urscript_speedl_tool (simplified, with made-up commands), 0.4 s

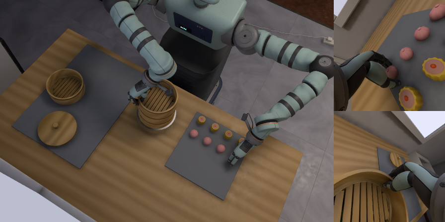R -37 957 508, 5 100 0, -95 5 -30, 0, tips 13 35 104, 18 45 105, 2 44 104. L 349 1095 351, 0 100 0, 65 0 76, 46, tips 13 -10 105, 17 -69 105, 3 -69 105. Base. Camera 1916, 6 89 44, 100 -7 0

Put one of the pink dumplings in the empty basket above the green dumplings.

right: speedl(in_tool([-0.001, 0.000, 0.000, 0.00, 0.00, 0.00]), a=5)
right: rq_move(255)
right: set_thumb([-0.016, -0.099, 0.065])
right: set_index([0.007, 0.073, 0.045])
right: set_middle([-0.007, 0.035, 0.019])
left: speedl(in_tool([0.000, 0.000, 0.000, 0.00, 0.00, 0.00]), a=5)
left: rq_move(174)
left: set_thumb([0.000, -0.022, 0.000])
left: set_index([0.000, 0.019, 0.000])
left: set_middle([0.001, 0.021, 0.000])
set_base([0.000, 0.000, 0.000])
